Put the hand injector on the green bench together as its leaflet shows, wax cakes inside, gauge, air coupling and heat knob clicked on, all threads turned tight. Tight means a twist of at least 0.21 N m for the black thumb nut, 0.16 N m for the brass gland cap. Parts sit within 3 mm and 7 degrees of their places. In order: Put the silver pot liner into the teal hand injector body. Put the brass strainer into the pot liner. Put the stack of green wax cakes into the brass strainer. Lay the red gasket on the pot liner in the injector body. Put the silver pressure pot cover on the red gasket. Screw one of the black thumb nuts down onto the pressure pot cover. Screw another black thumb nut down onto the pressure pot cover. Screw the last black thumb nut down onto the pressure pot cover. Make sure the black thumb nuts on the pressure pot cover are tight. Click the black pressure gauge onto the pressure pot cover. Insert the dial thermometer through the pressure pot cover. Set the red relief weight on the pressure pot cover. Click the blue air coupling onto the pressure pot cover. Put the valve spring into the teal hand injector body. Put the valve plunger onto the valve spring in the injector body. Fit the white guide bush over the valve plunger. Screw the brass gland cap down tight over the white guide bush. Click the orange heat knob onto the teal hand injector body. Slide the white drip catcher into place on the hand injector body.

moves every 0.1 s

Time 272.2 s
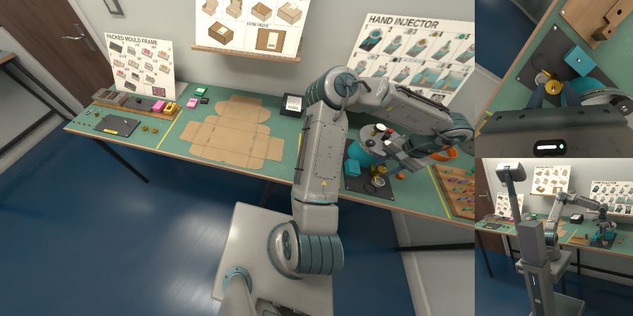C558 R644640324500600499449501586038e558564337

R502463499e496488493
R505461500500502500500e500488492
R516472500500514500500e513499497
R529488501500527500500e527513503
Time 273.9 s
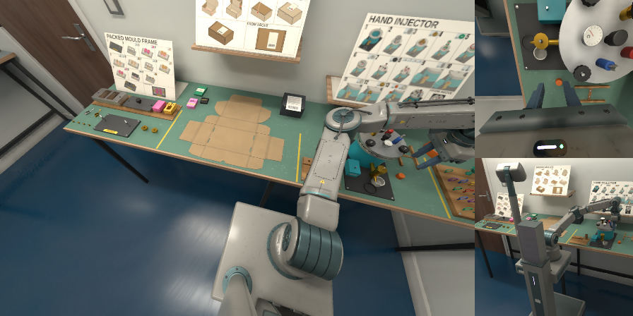C558 R666628325500600499517501599038e584598342

R505500500500473500500e493466495
R506499500500461500500e494460492
R508500501500454500500e499473492
R509500501500450499500e505484493
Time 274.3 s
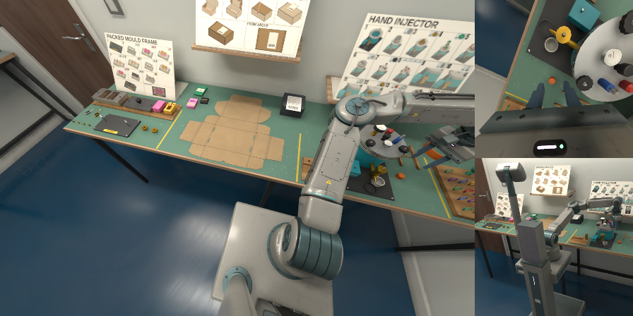C558 R669628325500600499458501591038e583585339

R509500500500450499500e506490494
R508500499500450500500e506492494
R509501499500449500500e507493494
R509501499500449500500e507491493
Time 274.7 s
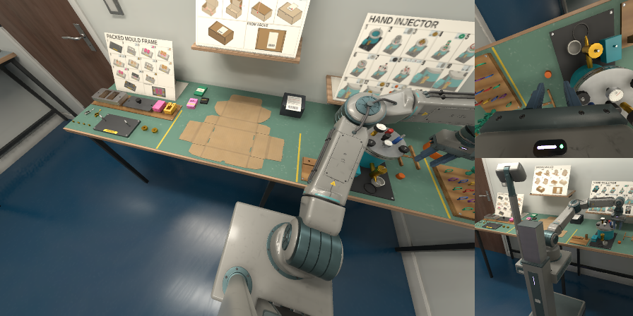C558 R673628325500600499408501538038e586581337

R509500500501450500500e507490492
R509500500501450500500e507491492
R509501499500449500500e507493493
R507501500500449500500e506494494
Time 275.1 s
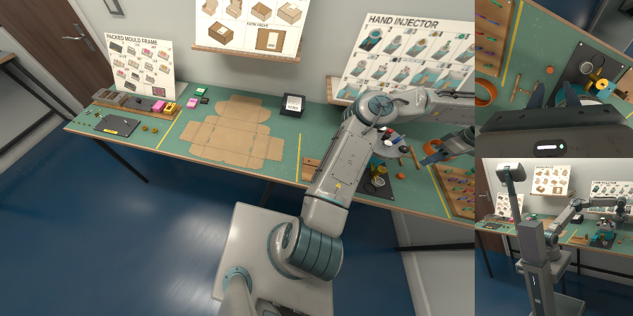C558 R677628325500600500406500465038e589577333

R507502500500450500500e505493493
R506503500500450499500e504493494
R505503500500449500500e503493494
R504504500500449500500e504493494
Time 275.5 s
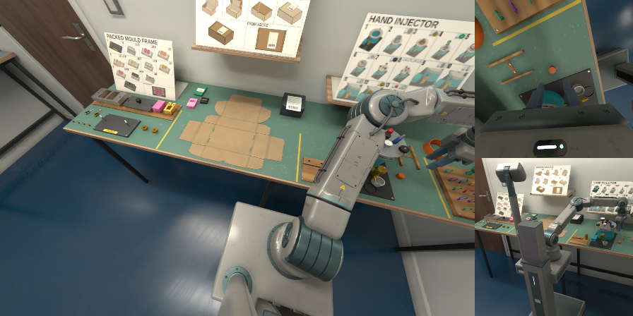C558 R679630325500600499455500411038e591574331

R504505500500450500500e503493494
R502506501500450500500e501493495
R501507501500449500500e501494496
R501508501500449500500e501493496
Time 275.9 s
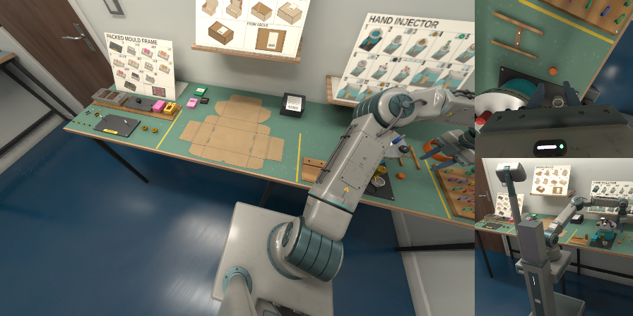C558 R680632325500600500527500404038e592572329

R500509500500450500500e500492495
R500509501500450499500e500492495
R500509501500449499500e500493495
R499508501500449500500e501493495
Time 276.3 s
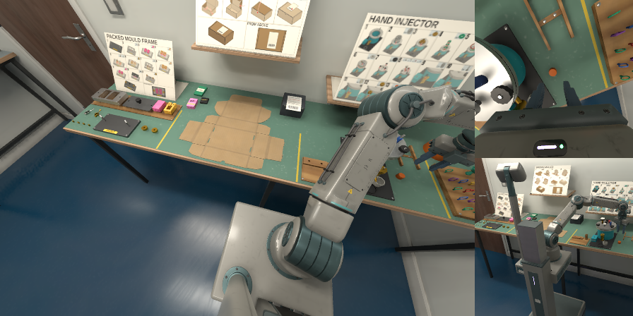C558 R680636326500600500585499448038e592568326

R499509501500450500500e501492494
R499509501500450500500e502493494
R499509501500450500500e502493494
R500508501500450500500e502493493
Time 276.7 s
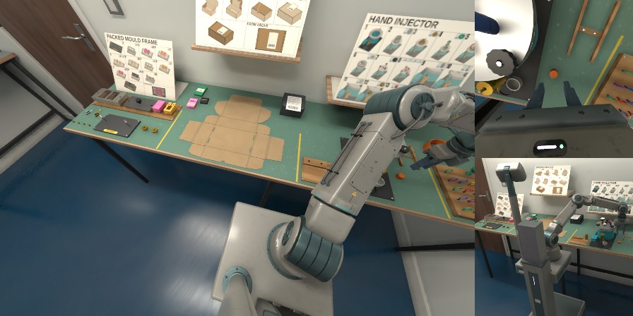C558 R680641326500600500598500519038e593566324

R500508500500452499500e502493493
R500507500500459499500
R499505501500469500500
R499503500500483500500
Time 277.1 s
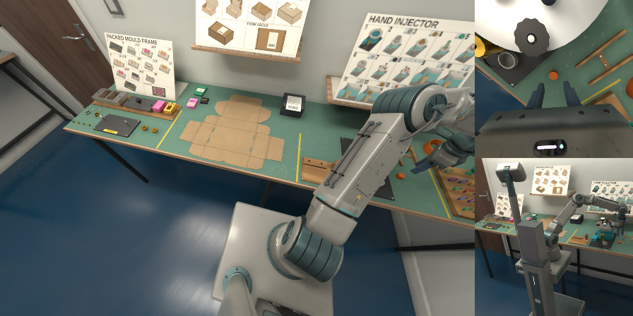C558 R680643326500600500574500567038e594563321

R500501500500494500500
hold
hold
R500509500500499500500
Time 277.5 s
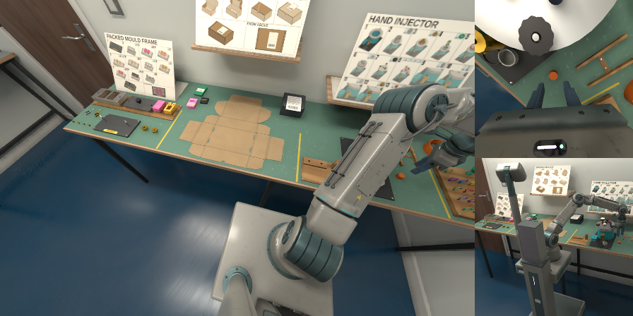C558 R680643326500600500572500569038e594562320

R500518500500498500500
R500522500500498500500
R500520499500498500500e503510505
R500519499
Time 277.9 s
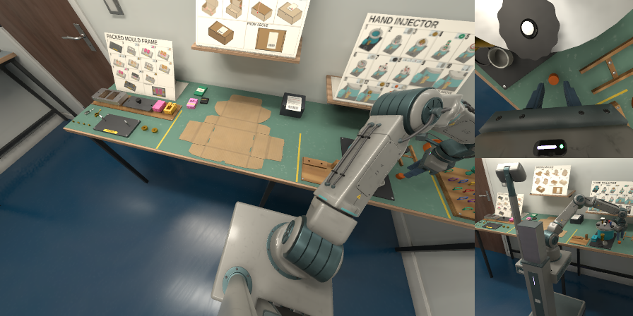C558 R680652326500600500570500571038e596565322

R500520500
R500519500
R499517500
R500512500
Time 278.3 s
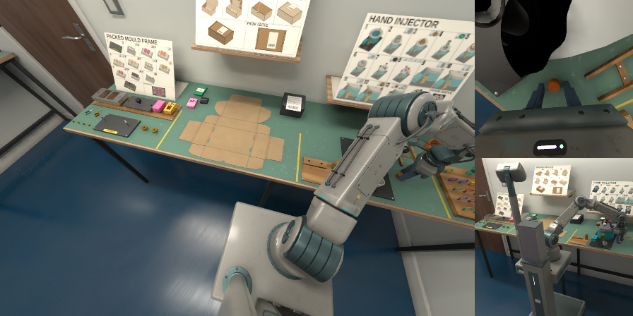C558 R680660326500600500570500571038e597569323

R500506500
R500502500
hold
hold
R500500501500500500479
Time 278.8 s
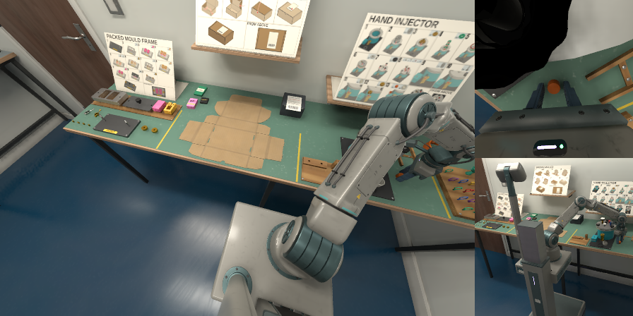C558 R680661326500600500570500571038e598569323

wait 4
R500500500500500500490
hold
hold
R500487500
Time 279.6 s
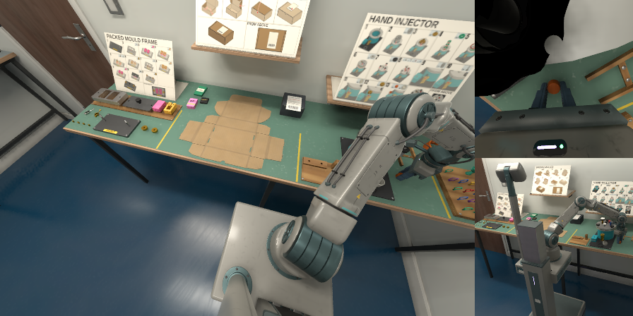C558 R680661326500600500570500571025e598570323

R500472500
R500456500e491483495
R499447500e489480494
R493445501500501500500e486477493
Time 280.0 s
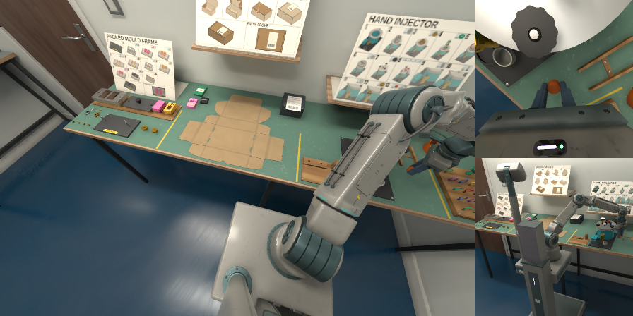C558 R680645326500600500570500571025e594563321

R485449501500504500500e481476494
R469464503500515500500
R454480505500527501500
R444491507500532501500e448481509
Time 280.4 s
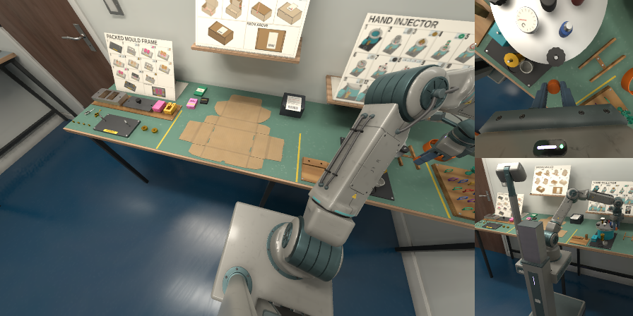C558 R667629328501600501584499555025e581552320

R441496507499532501500e445485510
R440498507499531501500e444487507
R440499506499531501500e444490504
R444506505499532500500e447496505
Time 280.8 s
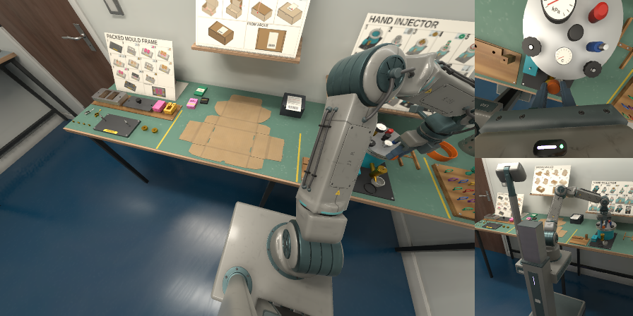C558 R642627330501600500599499511025e557546323

R451514505500530500500e455502507
R467526504500518501500e473508509
R483534502e491511510
R494534501
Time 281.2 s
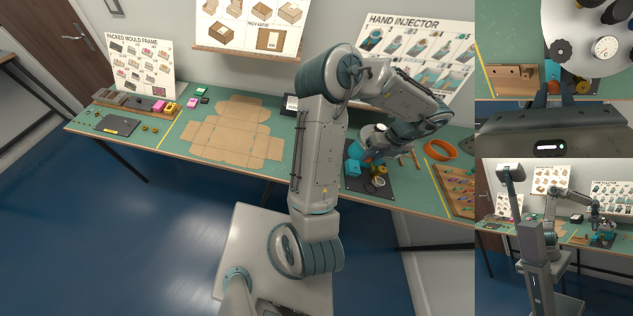C558 R628637332500600500599500483025e545548326

R498526500500500500500
R500514499
hold
R500500500500500500500
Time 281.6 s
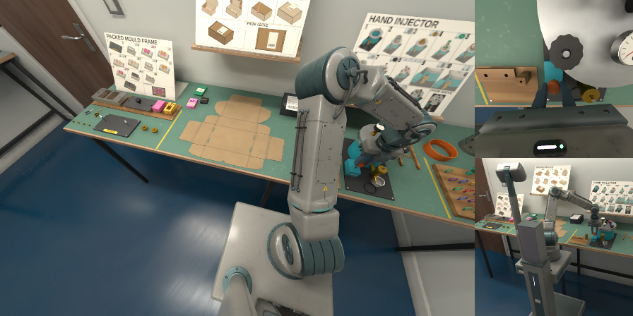C558 R627644332500600500599500483025e546550328

hold
hold
R500502500
R500505500
R500506500
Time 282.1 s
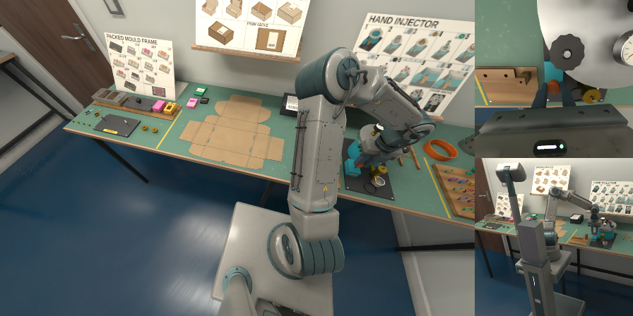C558 R627645332500600500599500483025e546551328

R500506500
R500506500
R500506500
R500505500
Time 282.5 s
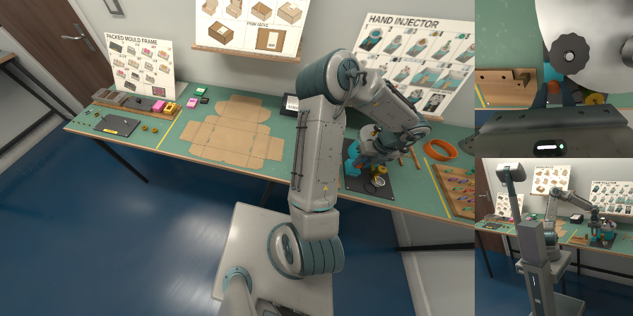C558 R627647332500600500599499483025e547551329

R500505500
R500506500
R500506500e500505504
R500507500
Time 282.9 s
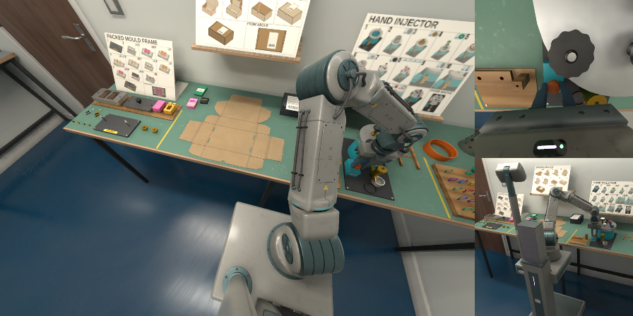C558 R627650332501600499599499483025e547553330

hold
R500501500
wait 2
R500503500
R500505500
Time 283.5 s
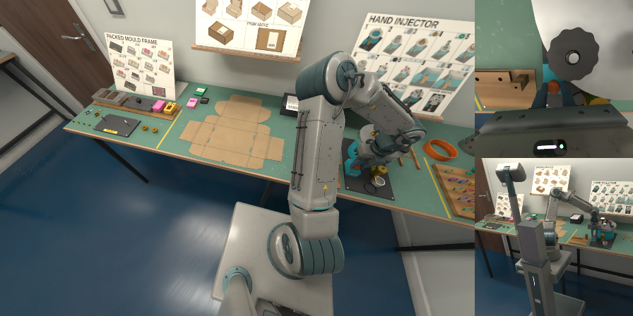C558 R627651332501600500599499483025e548553330

R500507500
R500510500
hold
R499508500
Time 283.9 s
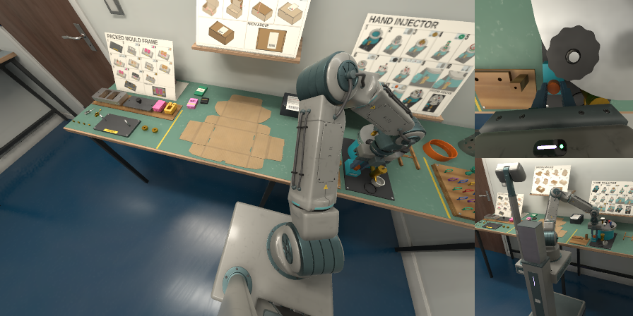C558 R627651332501600500599499483025e548553330

R499503500
R499498500
R499497500
hold
hold
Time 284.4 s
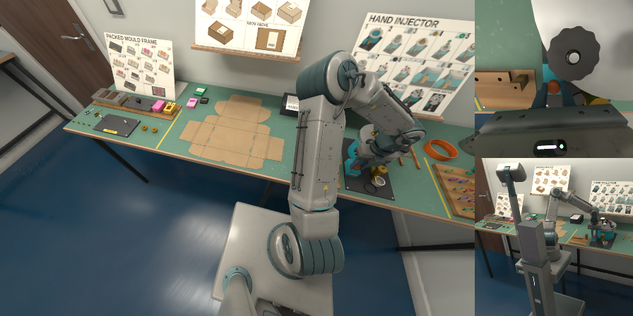C558 R627651331501600500599499483025e547553330

R500500500500500500500
hold
hold
hold
R500500500500500500510
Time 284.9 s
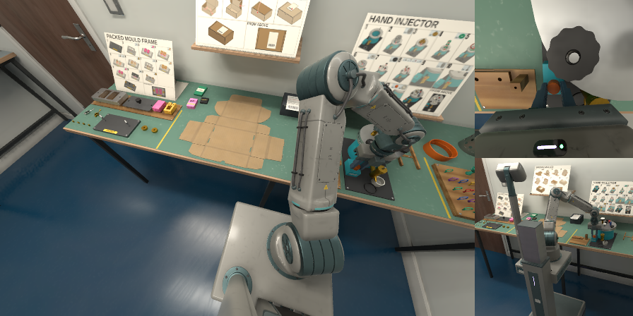C558 R627651332501600500599499483025e548553330

R499500500500500500509
hold
hold
R501494500
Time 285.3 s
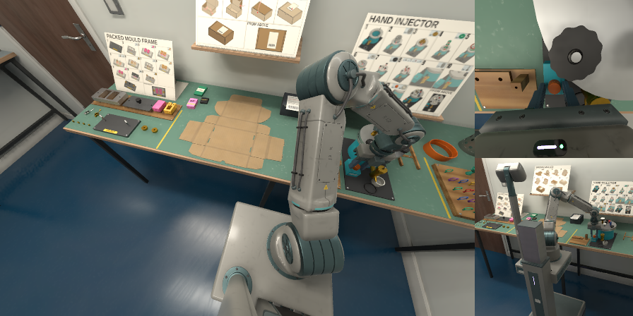C558 R627651332501600500599499483034e548553330

R501481500
R501468499e492489490
R503458497e492487487
R509458495503496501500e502482482
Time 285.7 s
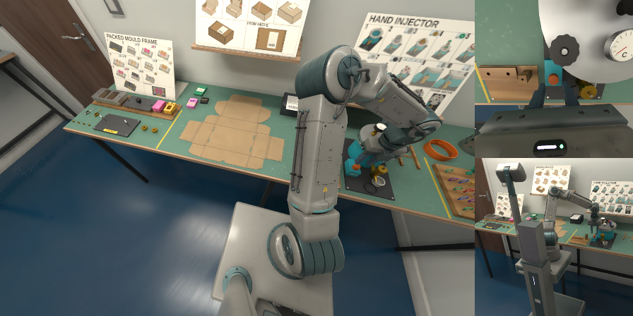C558 R628638331501600500599499483034e545548326

R517471491510485503500
R525488486516475505517e544476470
R530501482519469507500e559488475
R532507480521467507500e568500479
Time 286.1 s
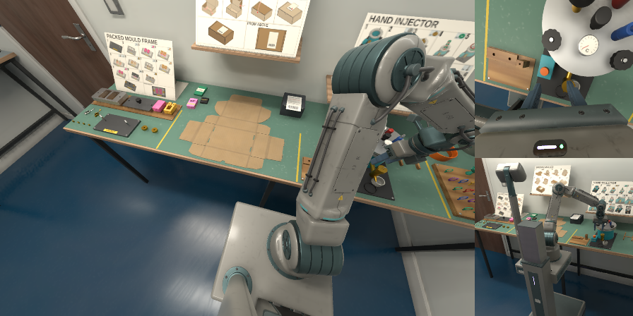C558 R637632326490598518599507516051e561540315

R533510479522467507500e572510480
R533511477523467507500e574519480
R529516479520470506500e568526483
R524522482516477504500e556529487
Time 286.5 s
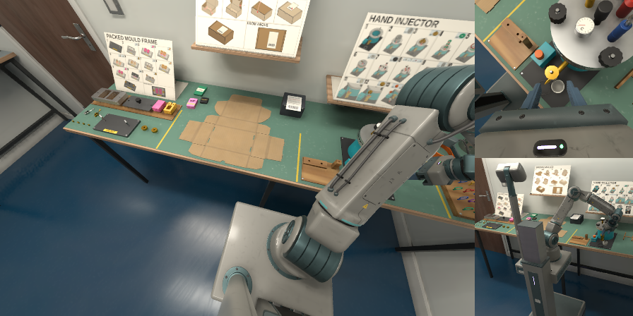C558 R650637317466587537579504561051e591547307

R515525489510486503500
R507524494504494501500
R502517498
R500508500
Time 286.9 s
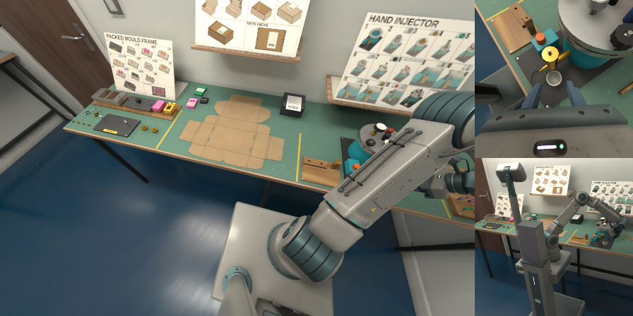C558 R654646314459582540570501571051e603555306

hold
hold
R499500500
R497506503
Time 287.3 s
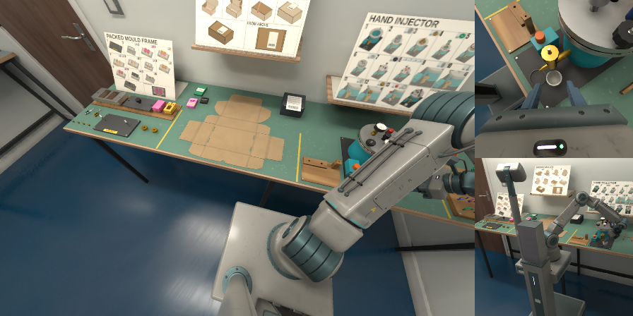C558 R654647314459582540571500571051e603555306

R494512506
R492516508
R492516507
R493515507e499506508
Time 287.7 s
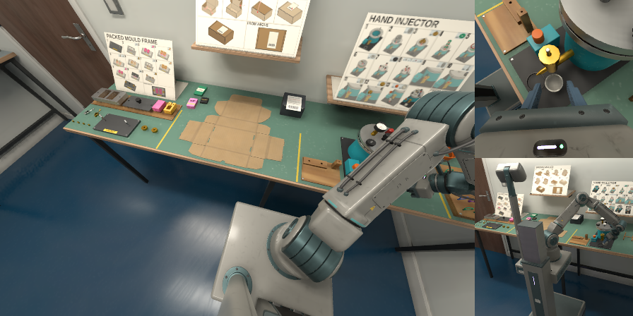C558 R651653317459582540570500571051e602557308

R494513506e499506508
R495509505
R497504503
R499502501
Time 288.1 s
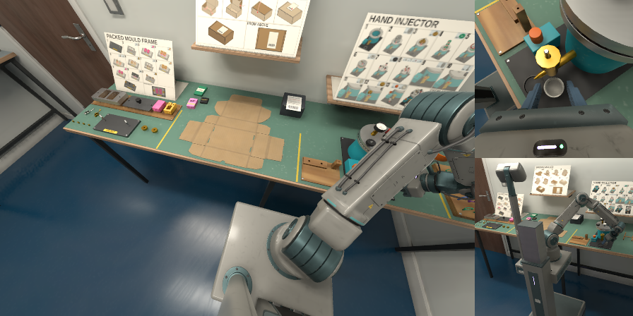C558 R649657319459582540570501571051e602558310

hold
hold
R500499500500500500481
hold
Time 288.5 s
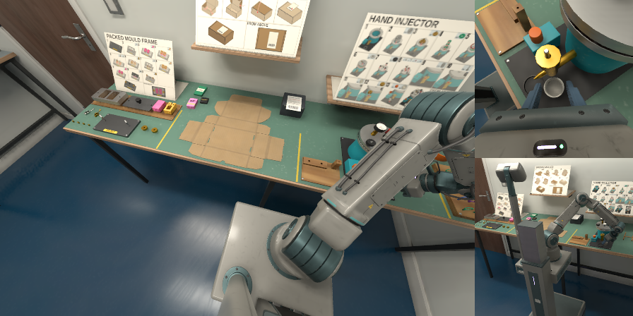C558 R649657319459582540570501571040e602559310

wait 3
R500500500500500500492
hold
hold
R501499499501499500500
R502498499501497500500
R503497499500495500500
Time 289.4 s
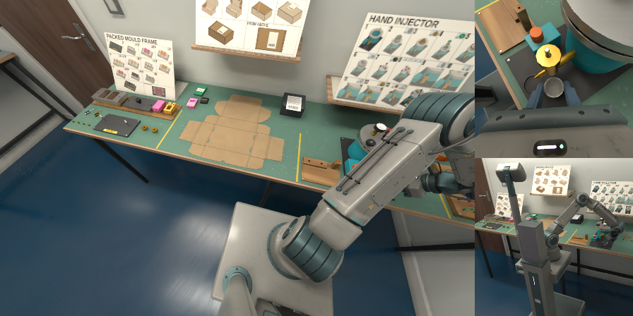C558 R650657319459582540569500572040e603559310

R503497500500495501500
R501497499499495501500
R499497497498495501500
R497496496498494501500
